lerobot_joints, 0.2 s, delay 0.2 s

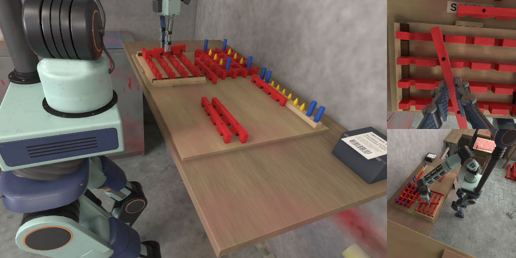R joints -75 38 -29 91 20 57 20, 345 433 957, 1 -1 -100, 33 -94 1, 13. Torso joints 362. Base. Camera 64 -506 1273, 35 73 -59, 93 -36 10
{"j1.pos": -74.5, "j2.pos": 37.7, "j3.pos": -29.0, "j4.pos": 91.2, "j5.pos": 20.1, "j6.pos": 56.6, "j7.pos": 20.1, "grip.pos": 9, "t1.pos": 362.3, "forward.pos": 0.0, "left.pos": 0.0, "turn_left.pos": 0.0}

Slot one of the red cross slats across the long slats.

{"j1.pos": -76.0, "j2.pos": 46.2, "j3.pos": -30.5, "j4.pos": 76.6, "j5.pos": 23.2, "j6.pos": 63.2, "j7.pos": 38.5, "grip.pos": 0, "t1.pos": 362.3, "forward.pos": -0.2, "left.pos": -0.3, "turn_left.pos": 0.0}
